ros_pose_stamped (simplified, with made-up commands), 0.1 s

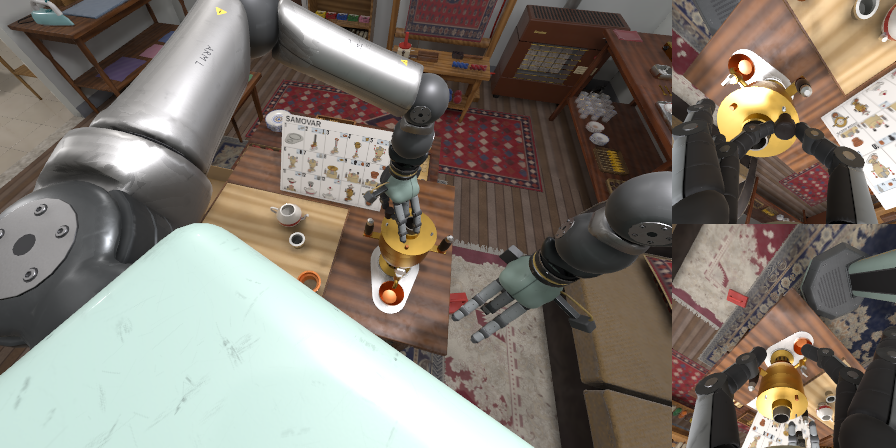R 424 -140 341, -1 0 -100, -94 35 1, 40, tips 0 -30 145, 23 103 129, 0 28 147, -23 102 129. L 512 147 307, 0 0 -100, 42 91 0, 19, tips 0 20 144, 23 -82 143, 0 -17 146, -23 -79 145. Base. Head 35 58. Camera 109 35 873, 43 31 -85, 57 -82 0
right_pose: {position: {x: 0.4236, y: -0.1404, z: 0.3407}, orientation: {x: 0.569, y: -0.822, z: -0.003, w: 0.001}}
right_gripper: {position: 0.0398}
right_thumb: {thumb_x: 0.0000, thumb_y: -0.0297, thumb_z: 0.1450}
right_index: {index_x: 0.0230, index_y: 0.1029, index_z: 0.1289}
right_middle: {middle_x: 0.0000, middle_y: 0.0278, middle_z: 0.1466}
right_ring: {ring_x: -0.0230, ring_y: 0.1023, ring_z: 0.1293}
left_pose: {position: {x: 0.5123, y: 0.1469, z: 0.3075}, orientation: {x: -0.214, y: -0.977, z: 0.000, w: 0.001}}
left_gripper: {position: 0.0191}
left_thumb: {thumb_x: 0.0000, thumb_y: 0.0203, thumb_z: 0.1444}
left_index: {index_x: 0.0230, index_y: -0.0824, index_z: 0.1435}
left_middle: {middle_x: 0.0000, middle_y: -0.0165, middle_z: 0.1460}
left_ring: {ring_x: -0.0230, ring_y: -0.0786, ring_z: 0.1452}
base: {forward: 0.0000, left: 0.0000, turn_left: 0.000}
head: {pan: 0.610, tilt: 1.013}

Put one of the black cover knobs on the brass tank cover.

right_pose: {position: {x: 0.4235, y: -0.1395, z: 0.3410}, orientation: {x: 0.569, y: -0.822, z: -0.003, w: 0.001}}
right_gripper: {position: 0.0408}
right_thumb: {thumb_x: 0.0000, thumb_y: -0.0304, thumb_z: 0.1448}
right_index: {index_x: 0.0230, index_y: 0.1024, index_z: 0.1294}
right_middle: {middle_x: 0.0000, middle_y: 0.0284, middle_z: 0.1463}
right_ring: {ring_x: -0.0230, ring_y: 0.1021, ring_z: 0.1294}
left_pose: {position: {x: 0.5146, y: 0.1457, z: 0.2963}, orientation: {x: -0.214, y: -0.977, z: 0.001, w: -0.001}}
left_gripper: {position: 0.0046}
left_thumb: {thumb_x: 0.0000, thumb_y: 0.0078, thumb_z: 0.1397}
left_index: {index_x: 0.0230, index_y: -0.0821, index_z: 0.1436}
left_middle: {middle_x: 0.0000, middle_y: 0.0015, middle_z: 0.1388}
left_ring: {ring_x: -0.0230, ring_y: -0.0785, ring_z: 0.1453}
base: {forward: 0.0000, left: -0.0001, turn_left: 0.000}
